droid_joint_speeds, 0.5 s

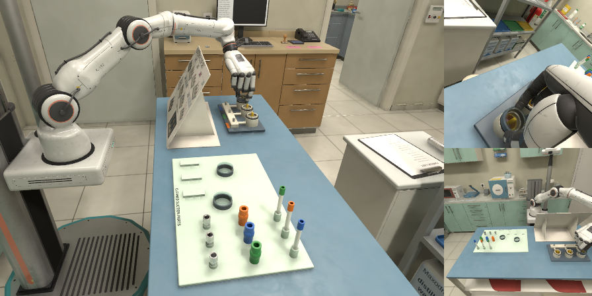R joints -31 50 49 -70 106 68, 742 257 73, 1 0 -100, 40 -91 0, 27, tips 21 34 177, 21 100 178, 9 64 89, -15 61 79, -31 59 72. Torso joints 450. Base. Camera 440 -939 541, 15 84 -52, 99 -16 4

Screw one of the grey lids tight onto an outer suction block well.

[0.00, 0.06, -0.11, -0.05, 0.12, -0.03, 0.83, -0.004, -0.033, 0.006, -0.004, 0.031, 0.006, 0.000, 0.000, 0.000, 0.000, 0.000, 0.000, 0.000, 0.000, 0.000, 0.000, 0.000, 0.000, 0.000]
